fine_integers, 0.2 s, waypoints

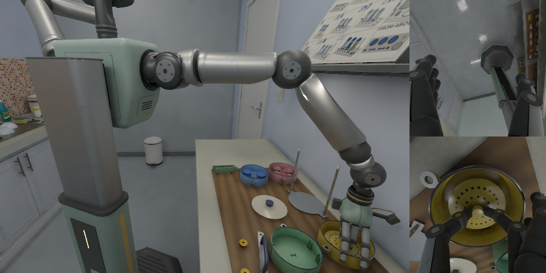R 65 -828 866, -5 0 -100, -100 8 5, 16, tips 0 -18 145, 23 88 140, 0 16 147, -23 87 140. L 429 360 1303, 0 0 -100, 0 -100 0, 126, tips 0 76 145, 23 -74 147, 0 -74 147, -23 -74 147. Base. Camera -500 -547 1367, 88 31 -35, 34 -94 2
6457,-82782,86609,21011,-22872,-530,1642,0,-1780,14494,2303,8758,13998,0,1632,14683,-2303,8733,14003,42919,35994,130344,-31414,-4,39,12610,0,7571,14487,2303,-7407,14654,0,-7407,14654,-2303,-7407,14654,0,0,0

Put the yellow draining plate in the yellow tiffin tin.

6443,-82770,86639,21010,-22871,-523,1815,0,-1840,14478,2303,8726,14017,0,1720,14672,-2303,8700,14022,42915,36002,130348,-31424,-4,23,12610,0,7571,14487,2303,-7407,14654,0,-7407,14654,-2303,-7407,14654,3,17,4
